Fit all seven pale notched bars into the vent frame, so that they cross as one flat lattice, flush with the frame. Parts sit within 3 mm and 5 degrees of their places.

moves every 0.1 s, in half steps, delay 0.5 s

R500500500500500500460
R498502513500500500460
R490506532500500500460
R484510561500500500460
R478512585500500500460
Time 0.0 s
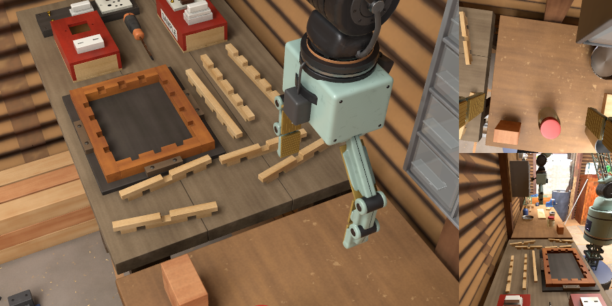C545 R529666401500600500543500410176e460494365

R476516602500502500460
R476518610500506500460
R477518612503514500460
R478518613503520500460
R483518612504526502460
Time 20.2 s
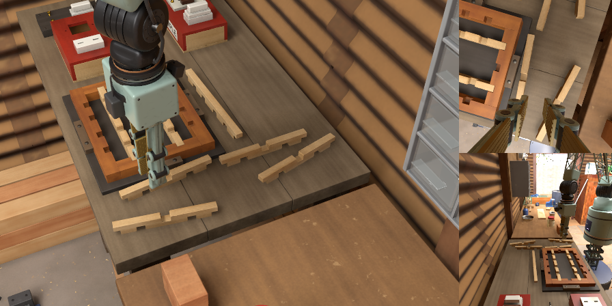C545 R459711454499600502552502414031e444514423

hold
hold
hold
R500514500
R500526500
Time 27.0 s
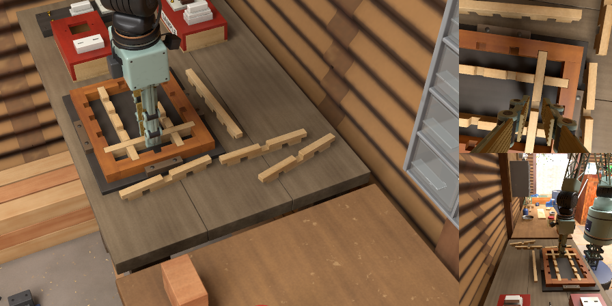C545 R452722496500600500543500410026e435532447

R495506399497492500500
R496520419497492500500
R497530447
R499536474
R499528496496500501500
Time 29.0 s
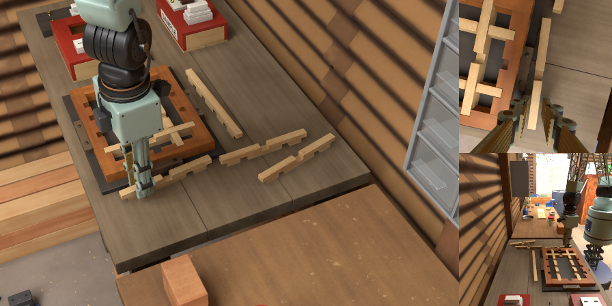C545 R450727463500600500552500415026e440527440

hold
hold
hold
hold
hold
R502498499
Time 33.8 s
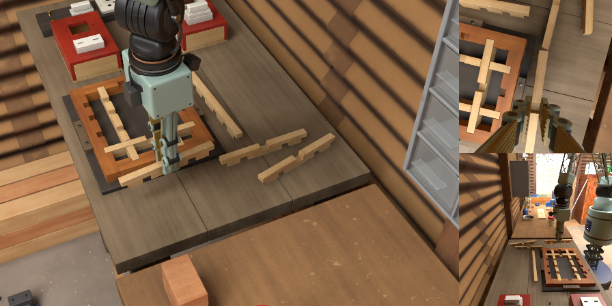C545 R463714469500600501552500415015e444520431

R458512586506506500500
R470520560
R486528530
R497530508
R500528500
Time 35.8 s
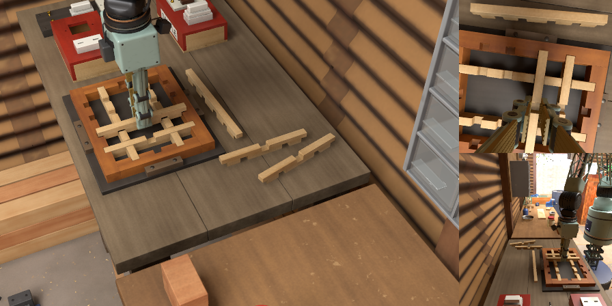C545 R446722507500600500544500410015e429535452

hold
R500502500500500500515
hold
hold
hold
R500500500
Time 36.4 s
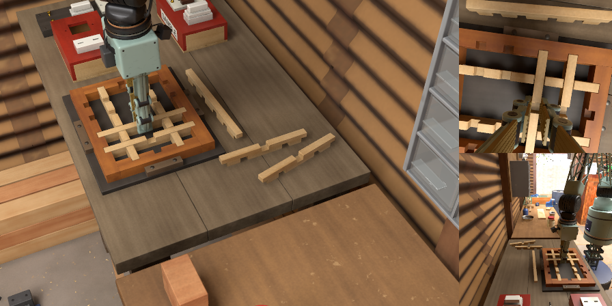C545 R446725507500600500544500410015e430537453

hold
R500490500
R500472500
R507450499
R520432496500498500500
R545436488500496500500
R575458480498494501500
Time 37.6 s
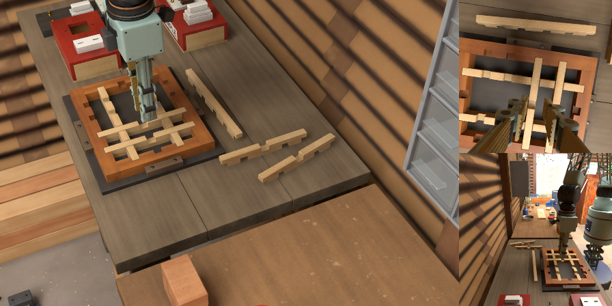C545 R450713506500600501545501411031e431529446

R606500473500492497500
R604502471499492496500
R607502472499492496500
R606502473500492497500
R606500473500492497500
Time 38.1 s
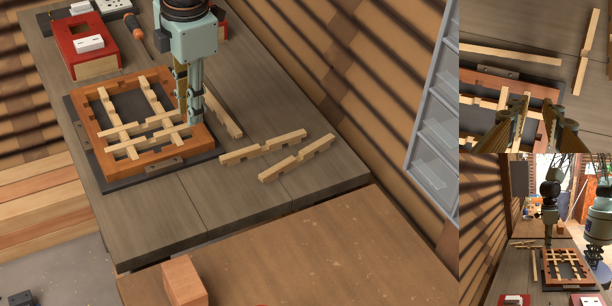C545 R476711500499600500551501414031e447530439

R604500471499492498500
R604500474499492496500
R594510478499494496500
R572522480500496497500
R545532488500496497500
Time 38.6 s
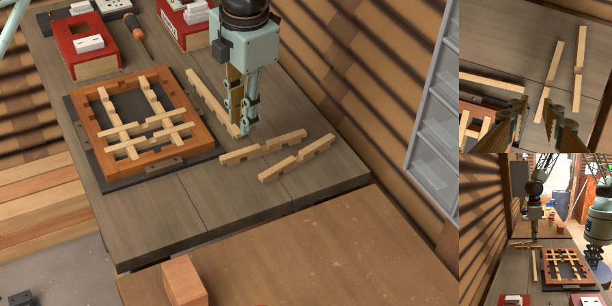C545 R504711493499600501557501418031e464533433

R520536496
R503526500
hold
hold
hold
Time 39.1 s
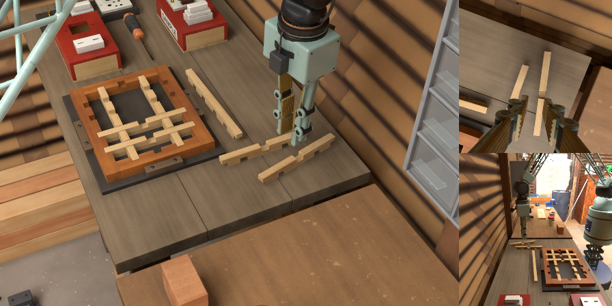C545 R528713486498600500562501422031e479539428

hold
R497512500
R497524500
R500538500
R500540500
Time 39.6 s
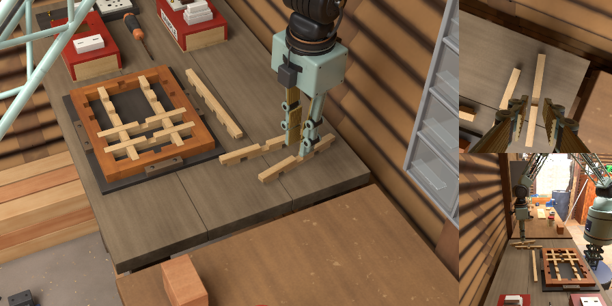C545 R531718486500600500563500422031e481543429

R500536500
R500528500
R500512500
hold
R500500500
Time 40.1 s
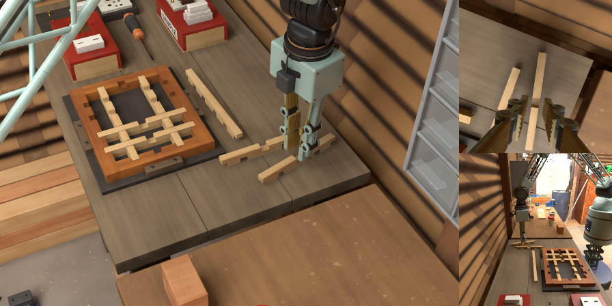C545 R530722486500600500563500422031e482545431

hold
R500500500500500500470
hold
hold
hold
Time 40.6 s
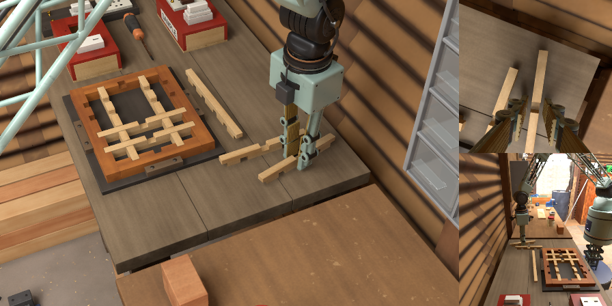C545 R530728485500600500563500422030e484549433

hold
hold
R500498500
R500480500
R498456501
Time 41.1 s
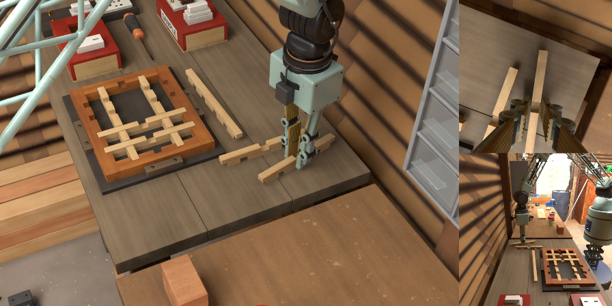C545 R530728485500600500563500422016e484549433

R487430506
R471420512498502501500
R439438524498504501500
R411464534498506501500
R393490541497508500500
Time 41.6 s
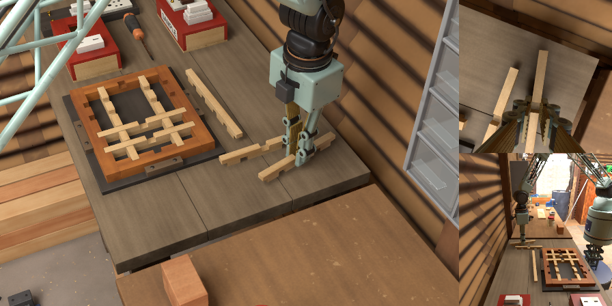C545 R530726485500600500563500422015e483548432

R389496542498508501500
R389500542500508503500
R392500543500506503500
R392502543500506503500
R392500543500508503500
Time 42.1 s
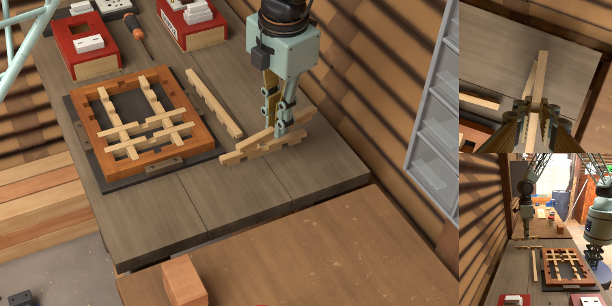C545 R516711491501600501560500420015e472536430

R390500541501508504500
R390500541501508504500
R390500541503506503500
R390500544501506502500
R390500544501508502500
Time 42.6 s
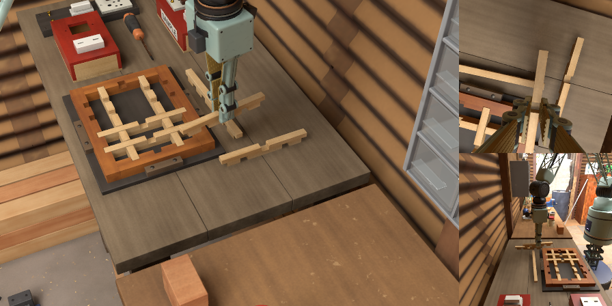C545 R488711502502600499555499416015e454533439

R393500544500508503500
R402504539501506504500
R415510533501504504500
R446524520503504503500
R478530508
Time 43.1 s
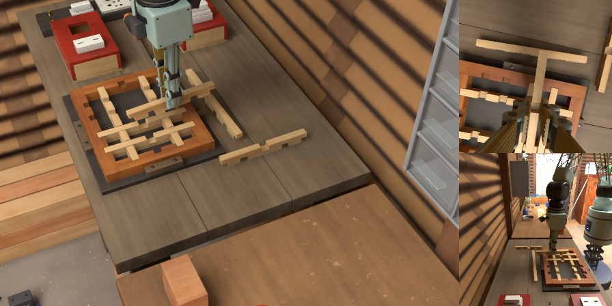C545 R459711513502600500549499413015e437532446

R500530500
R503522497
R502512499
hold
hold
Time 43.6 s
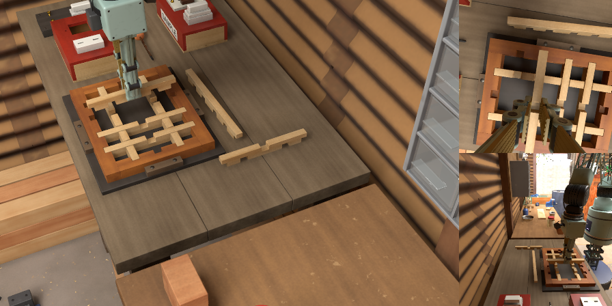C545 R439714521502600499545499411015e422534453

hold
R502508499
R502514499500502500500
R500518500
R500516500
R500516500
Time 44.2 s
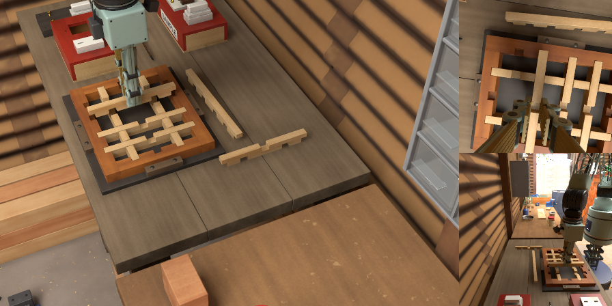C545 R439718521500600500545500410015e423537455

R500518500
R500518500
R500518500
hold
R500504500
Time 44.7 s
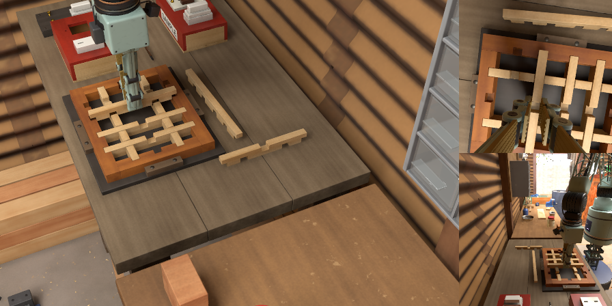C545 R439721521500600500544500410015e424539456

hold
hold
R500502500500500500515
hold
hold
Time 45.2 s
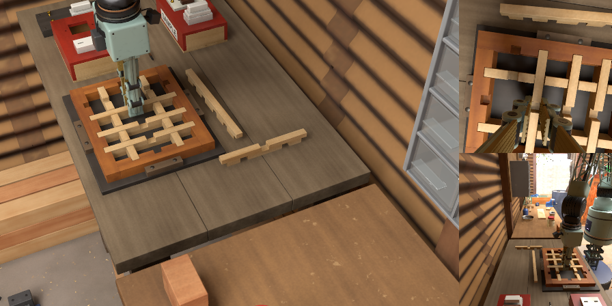C545 R439725521500600500544500410015e424542458

hold
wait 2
R500490500
R500472500
R509448498
R522432492
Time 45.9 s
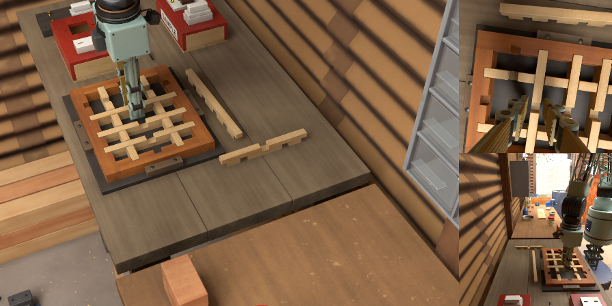C545 R439725521500600500544500410031e424542458

R548436483
R576460472
R596486465
R604498461
R604500461
R604500461
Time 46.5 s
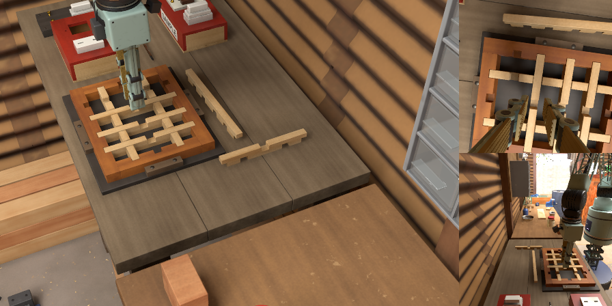C545 R441716520500600501544500410031e424536453

R607500462
R605500460
R604502461
R604502461
R604500461
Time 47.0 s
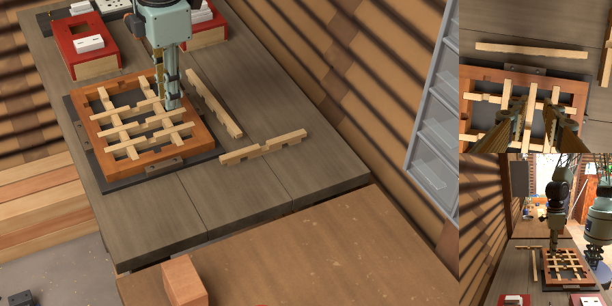C545 R464711512499600501544501410031e439532445

R604500461
R591508465
R573522472
R547530484
R520534493
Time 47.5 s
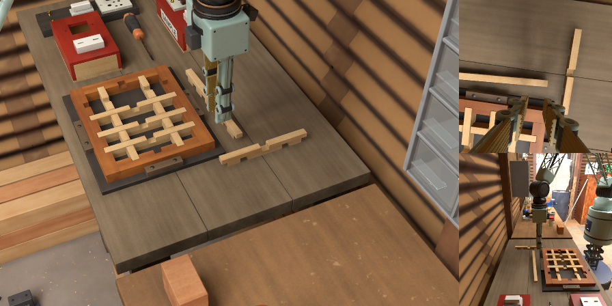C545 R491711502499600501544501410031e456533438

R502528499
R497516500
hold
hold
hold
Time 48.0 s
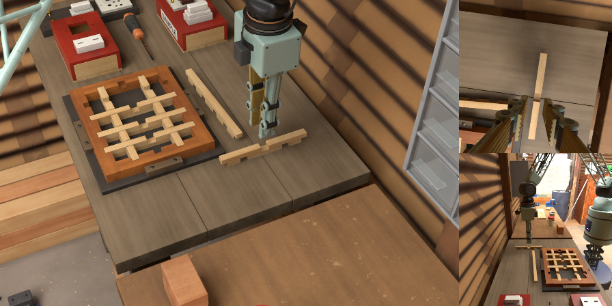C545 R512714494499600501544501410031e469538434

R500512500
R501524502
R501538502
R498540501
R500536500
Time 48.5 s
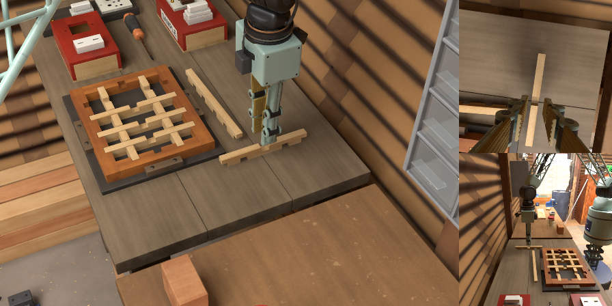C545 R513718493500600500544500410031e470540435

R500526500
R500514500
hold
hold
hold
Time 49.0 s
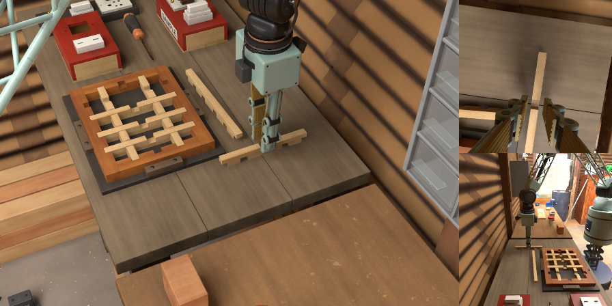C545 R513725494500600500544500410031e472544438

R500500500500500500469
hold
hold
hold
hold
hold
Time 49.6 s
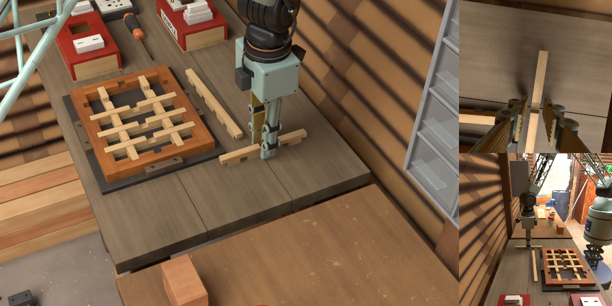C545 R513728494500600500544500410031e473547439

R500490500
R500472500
R496448501
R488428505
R466426516498500501500
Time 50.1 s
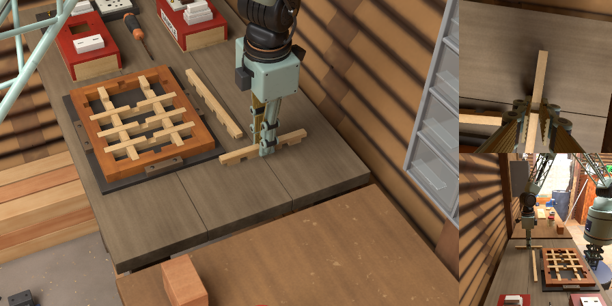C545 R513728494500600500544500410015e473547439

R438444532
R416472543
R406490547
R403496549
R403500549
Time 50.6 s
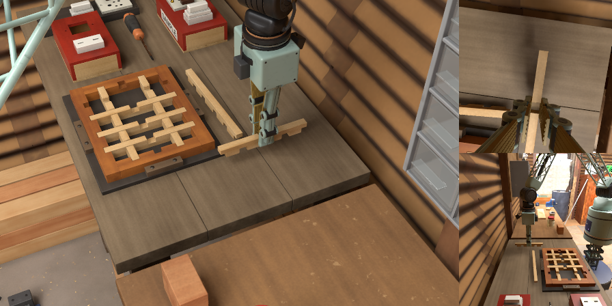C545 R512719494501600501544501410015e470540436

R401502548
R403502546
R401500548
R401500548
R401500548501498502500
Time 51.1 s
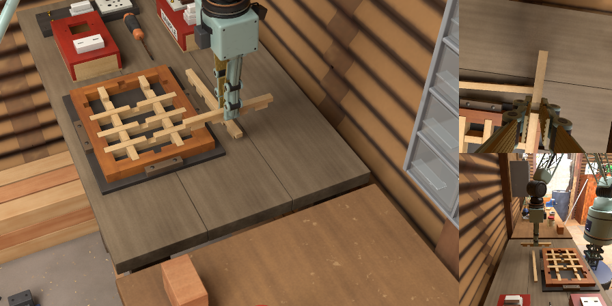C545 R491711504501600500544499410015e454534440

R403500546
R403500549
R403500549
R410504543
R423512537
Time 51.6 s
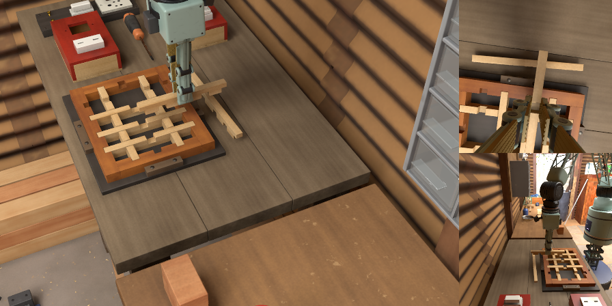C545 R466711516501600499544499410015e439535448

R448522526
R476528512
R497526503
R503520500
R502514499
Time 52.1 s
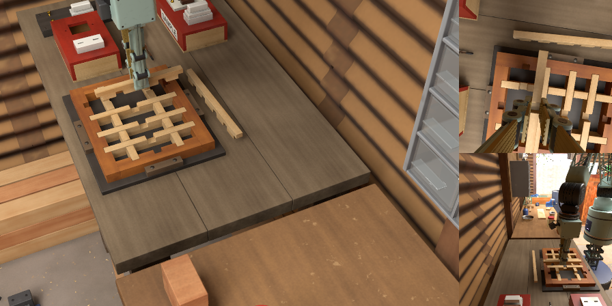C545 R441711529502600499544499410015e422537455

R502508499
hold
hold
hold
R500506500
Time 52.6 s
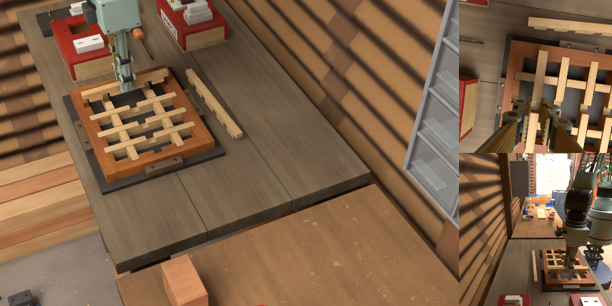C545 R434717532500600500544500410015e419541459

R500514500500502500500
R500518500
R500518500
R500516500
R500518500
R499518498
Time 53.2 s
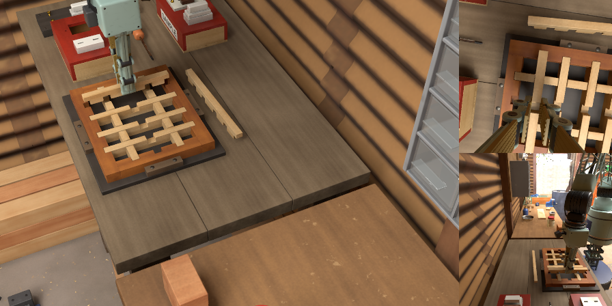C545 R434718532500600500544500410015e419542459

R500518500
hold
R500504500
hold
hold
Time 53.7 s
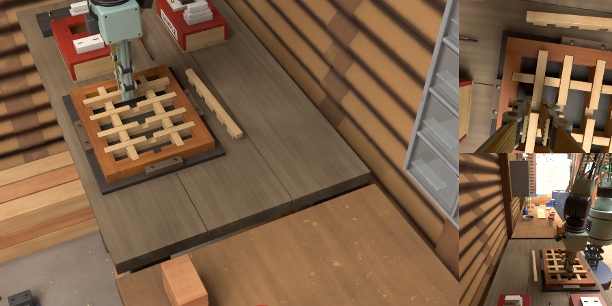C545 R434723532500600500544500410015e420545462

R500502500500500500513
hold
hold
hold
hold
hold
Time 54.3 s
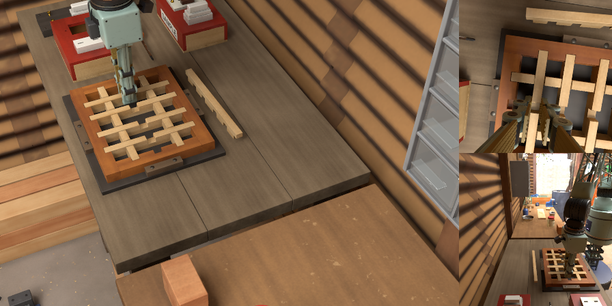C545 R434725532500600500544500410015e420546463

R500488500
R500468500
R508444501500508500500
R523428499500522500500
R550436500498542501500
R575464499498566501500
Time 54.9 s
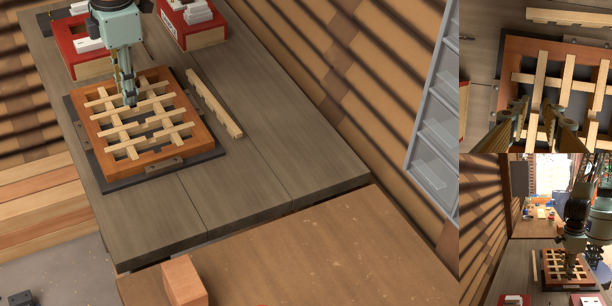C545 R434726532500600500544500410029e420547463

R595492500498582501500
R599502499500586500500
R599502499500588500500
R598500498499586498500
R599500499500586497500
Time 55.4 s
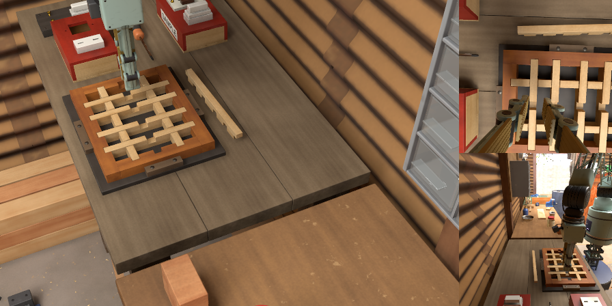C545 R439712532500600501529500404029e422538456

R597502499500584497500
R584508499500574497500
R565518499500558497500
R540528500500536497500
R517536501
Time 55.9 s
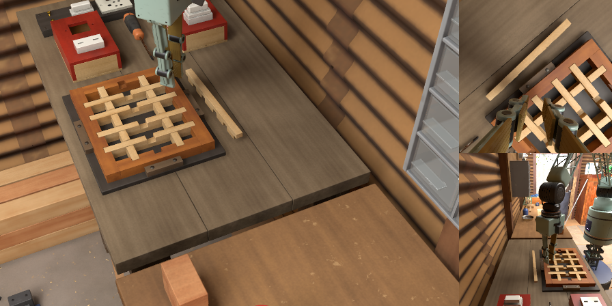C545 R464711532499600500455499411029e437542454

R503532500
hold
hold
R500498500502500499500
R500500500
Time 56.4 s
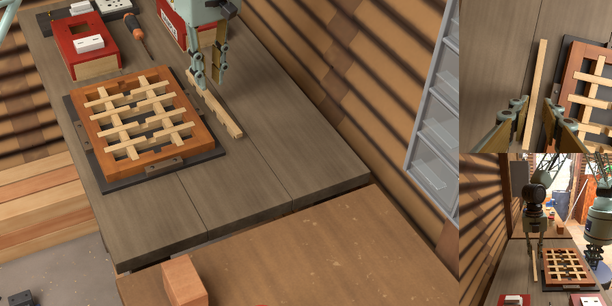C545 R483714531499600499413499450029e449548454

hold
R500508500
R500518500
R500530500
R500538500
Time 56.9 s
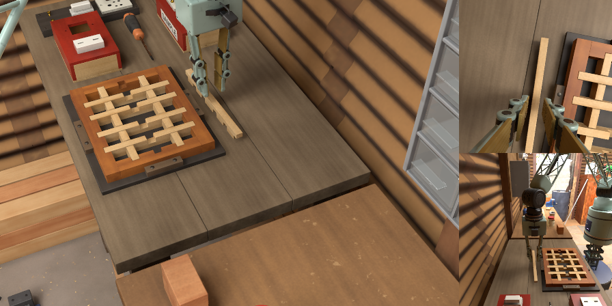C545 R483718531500600500413500451029e449550456

R500538500
R500532500
R500520500
R500510500
hold
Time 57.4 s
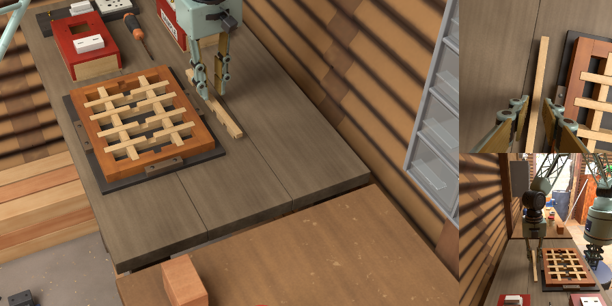C545 R483721531500600500413500451029e450552457

hold
hold
R500500500500500500472
hold
hold
